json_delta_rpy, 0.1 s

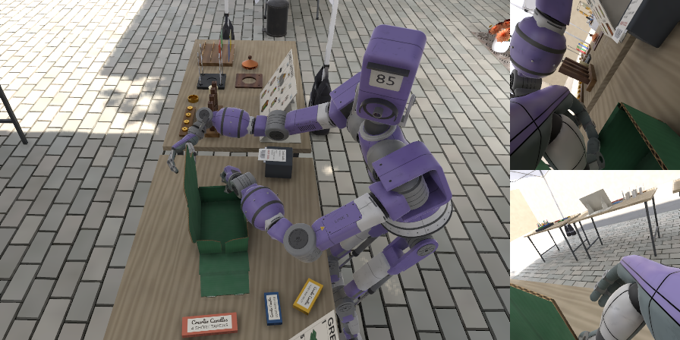R 669 -252 134, -4 81 -58, 100 5 0, 43, tips 15 18 124, 21 76 125, 5 76 125, -13 77 122. L 520 -192 77, 43 -28 -86, 16 96 -23, 0, tips 18 -40 105, 20 -51 105, 7 -43 70, -10 -41 62. Base. Camera 574 856 1108, -12 -73 -67, -99 14 1

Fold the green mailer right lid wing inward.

{"right": {"position": {"x": -11.6, "y": 2.3, "z": 1.4}}, "left": {"thumb": {"thumb_x": -0.8, "thumb_y": 1.0, "thumb_z": 1.1}, "index": {"index_x": -1.3, "index_y": -1.0, "index_z": 1.1}}}
